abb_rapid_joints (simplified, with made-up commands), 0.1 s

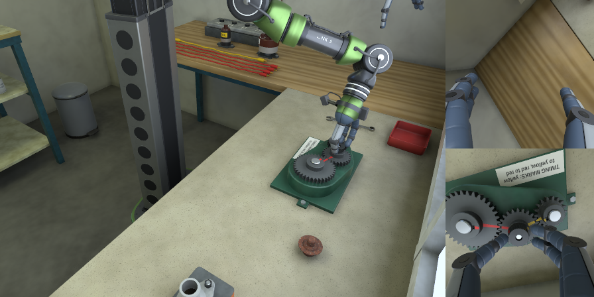R joints -8 33 41 -33 -94 -55, 605 -210 100, 1 1 -100, 39 92 1, 36, tips 0 -27 145, 12 26 146, -12 27 147. L joints 18 51 45 10 -110 15, 747 412 312, 39 12 -91, -76 -52 -39, 126, tips 0 75 145, 12 -74 147, -12 -74 147. Torso joints 816. Base. Camera 533 -1004 629, -26 76 -60, 94 33 0
T_ROB_R: MoveAbsJ [-7.5,32.6,40.6,-33.2,-94.4,-55.5], v10, fine, tool0;
T_ROB_R: g_MoveTo 36.3;
T_ROB_R: Set_thumb [0.0,-27.0,145.4];
T_ROB_R: Set_index [11.5,26.0,146.2];
T_ROB_R: Set_middle [-11.5,26.6,146.9];
T_ROB_L: MoveAbsJ [17.6,51.0,44.7,10.4,-110.1,15.5], v10, fine, tool0;
T_ROB_L: g_MoveTo 126.1;
T_ROB_L: Set_thumb [0.0,75.2,145.4];
T_ROB_L: Set_index [11.5,-74.1,146.5];
T_ROB_L: Set_middle [-11.5,-74.1,146.5];
Set_torso [815.7];
Set_base [0.0,0.0,0.0];

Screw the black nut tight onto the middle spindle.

T_ROB_R: MoveAbsJ [-8.7,24.1,54.6,-40.4,-82.0,-81.6], v600, fine, tool0;
T_ROB_R: g_MoveTo 30.5;
T_ROB_R: Set_thumb [0.0,-22.0,145.4];
T_ROB_R: Set_index [11.5,22.0,146.2];
T_ROB_R: Set_middle [-11.5,20.6,146.9];
T_ROB_L: MoveAbsJ [17.6,51.1,44.5,10.4,-110.0,15.5], v10, fine, tool0;
